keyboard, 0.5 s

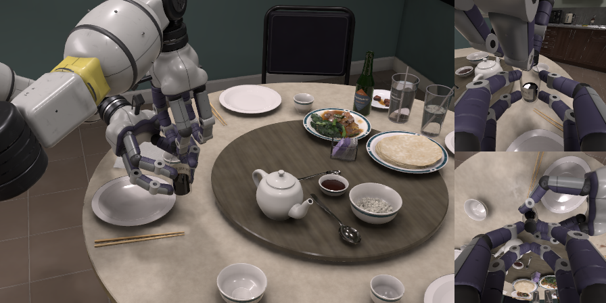R -91 676 1114, 13 99 1, -48 6 88, 23, tips 30 -24 234, 29 25 234, -29 9 233, -29 -10 233. L -118 770 1101, 67 30 -68, -71 0 -71, 38, tips 30 31 233, 29 -32 233, -29 -33 233, -29 33 234. Camera 1683, 0 54 84, 100 0 0

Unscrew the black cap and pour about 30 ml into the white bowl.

R> a11 f1 w10 k1 q31 j1 x16 L> x15
